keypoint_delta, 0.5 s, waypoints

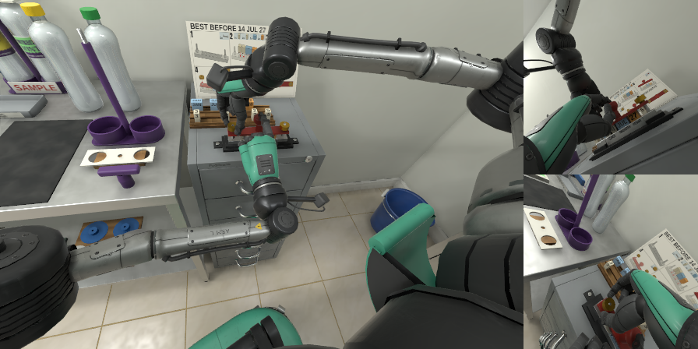R -41 299 401, -1 100 1, -66 -1 75, 16, tips 15 25 124, 16 67 125, 6 45 70, -10 41 63, -21 41 56. L 22 328 381, -22 45 87, 14 89 -43, 0, tips 32 -78 94, 29 -110 121, 6 -40 64, -10 -37 59, -22 -38 55. Base. Head -31 40. Camera 1223, 8 76 64, 99 -10 0

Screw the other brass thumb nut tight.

R500501501489499513511500488t491516499i510484498m500500500r500500500l500500500 L499506502500504497500505498t500500500i497525505m500500500r500500500l500500501 B500500500 E500500
